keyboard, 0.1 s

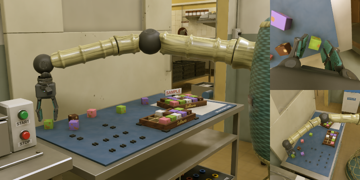R -394 360 1266, 0 100 1, -99 0 -16, 52. Camera 427, 0 19 98, 100 2 0

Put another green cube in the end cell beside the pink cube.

> a1 f3
